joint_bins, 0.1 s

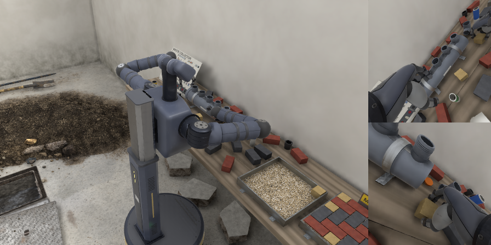R joints 84 18 -102 116 43 -90 106, 463 3 814, 0 0 -100, 100 -7 0, 42, tips 15 18 124, 24 75 125, 7 75 125, -10 40 61, -21 40 55. L joints 74 98 -56 124 99 -66 5, 410 380 1008, 0 0 -100, -93 38 0, 54, tips 15 -13 125, 24 -81 126, 6 -81 125, -10 -40 66, -22 -39 59. Torso joints 607. Base. Camera -567 -1032 1875, 47 68 -56, 83 -55 2

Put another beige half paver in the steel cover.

134 133 132 133 135 127 125 72 128 128 128 128 128 128 128 128 128 128 129 127 127 128 127 128 128 128 128 128 129 128 142 128 128 128 128 128 128 128 128 128 128 128 128 128 128 128 129 128 128 128
